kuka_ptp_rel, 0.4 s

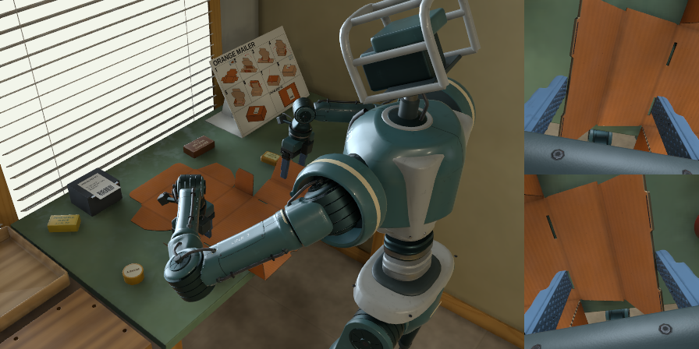R joints 41 44 -51 100 57 -89 42, 466 -226 104, 9 7 -99, 2 -100 -7, 86. L joints 51 46 -66 100 62 -83 50, 464 211 104, 9 -7 -99, 2 -100 7, 87. Torso joints 486. Base. Camera -379 972 1165, 50 -62 -60, -78 -63 0

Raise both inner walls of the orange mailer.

R: PTP_REL {A1 2.68, A2 -2.82, A3 1.82, A4 3.11, A5 3.31, A6 -3.56, A7 4.23}
R: GRIP(58.2)
L: PTP_REL {A1 2.16, A2 -2.47, A3 2.87, A4 2.54, A5 3.75, A6 -2.55, A7 3.45}
L: GRIP(58.4)
